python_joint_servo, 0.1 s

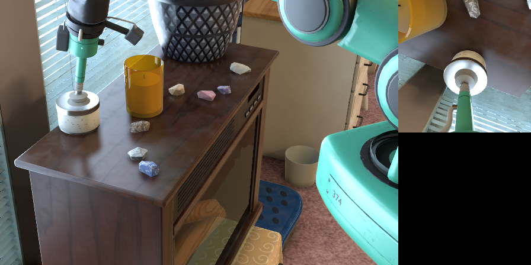R joints 69 69 -5 54 0 47 -45, 297 -619 1124, 9 -24 -97, 42 89 -18, 0. Torso joints 967. Camera 553 420 1691, -39 -77 -51, -90 44 3
arm.servo_j([1.204, 1.206, -0.091, 0.945, -0.001, 0.828, -0.780])
arm.gripper.move(0.000)
torso.move(0.967)

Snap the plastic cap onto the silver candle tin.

arm.servo_j([1.204, 1.208, -0.090, 0.947, -0.003, 0.822, -0.779])
